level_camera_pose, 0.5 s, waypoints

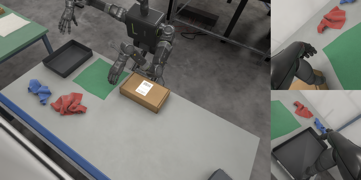R -441 813 1156, -1 100 -8, -25 -8 -96, 96, tips 20 -13 123, 22 109 123, 4 154 102, -17 145 97, -38 123 85. L -108 918 776, -4 100 0, 59 3 81, 75, tips 15 -2 124, 21 -92 125, 4 -92 125, -13 -92 122, -27 -93 108. Base. Camera 1883, 2 80 59, 100 -3 0
R390703539499600492475492404096t500500500i500500500m500500500r500500500l500500500 L473729444496600500559503581075t500500500i500500500m500500500r500500500l500500500 B500500500

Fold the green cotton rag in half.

R391703539499600492475492404096i500501499 L474729444496600500559503581075t500501500l500499500 B517459499
